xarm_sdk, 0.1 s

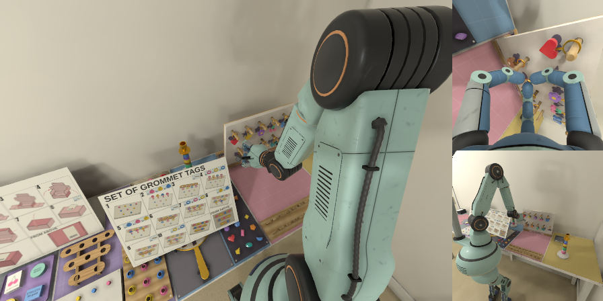R 462 -116 1012, 82 1 -57, 41 -70 58, 9, tips 0 -13 132, 11 7 132, -9 6 133. Base. Head -25 47. Camera 42 176 1562, 62 -29 -73, -42 -91 0
arm.set_servo_cartesian([462.1, -116.1, 1012.0, 134.6, -35.6, 60.9])
arm.set_gripper_position(53)
arm.move_thumb(0.0, -13.5, 132.2)
arm.move_index(11.0, 6.6, 132.4)
arm.move_middle(-9.4, 5.7, 132.9)
base.move(0.0, 0.0, 0.0)
head.move(-25.0, 47.0)

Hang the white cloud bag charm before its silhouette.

arm.set_servo_cartesian([455.1, -105.5, 1034.5, 141.1, -26.9, 56.0])
arm.set_gripper_position(19)
arm.move_thumb(0.0, -9.5, 132.2)
arm.move_index(8.0, 5.2, 132.4)
arm.move_middle(-8.5, 5.3, 132.7)
base.move(0.0, -0.2, 0.0)
